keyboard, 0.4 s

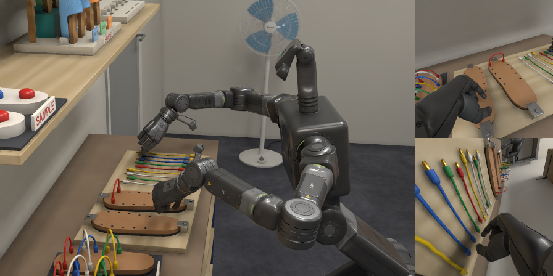R -211 856 2009, -62 79 6, -10 0 -100, 9, tips 15 30 124, 15 64 125, 6 44 75, -10 40 66, -21 39 60. L -89 824 1534, 5 88 47, 100 0 -10, 10, tips 15 -29 125, 15 -64 125, 7 -43 74, -10 -41 66, -22 -39 60. Base. Camera 911, 1 37 93, 100 -3 0

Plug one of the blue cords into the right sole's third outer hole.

R> d1 f20 s1 q1 x6 thumb 0 5 -1 index 1 -5 -1 middle 0 -1 0 ring 0 0 -2 little 0 0 -1 L> x1
